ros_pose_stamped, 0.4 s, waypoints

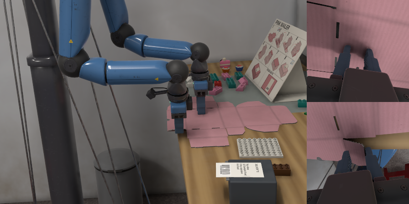R 327 -163 37, 1 33 -94, -3 -94 -33, 31. L 427 43 15, 0 0 -100, -4 -100 0, 30. Base. Camera 244 -1560 611, 0 95 -33, 100 -2 -6
right_pose: {position: {x: 0.3274, y: -0.1625, z: 0.0371}, orientation: {x: -0.986, y: 0.017, z: -0.004, w: 0.169}}
right_gripper: {position: 0.0306}
left_pose: {position: {x: 0.4271, y: 0.0427, z: 0.0148}, orientation: {x: 1.000, y: -0.020, z: 0.001, w: 0.001}}
left_gripper: {position: 0.0298}
base: {forward: 0.0000, left: 0.0000, turn_left: 0.000}

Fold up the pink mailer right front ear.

right_pose: {position: {x: 0.3296, y: -0.1291, z: 0.0585}, orientation: {x: -0.996, y: 0.018, z: 0.000, w: 0.085}}
right_gripper: {position: 0.0303}
left_pose: {position: {x: 0.4255, y: 0.0438, z: 0.0067}, orientation: {x: 1.000, y: -0.019, z: -0.002, w: 0.001}}
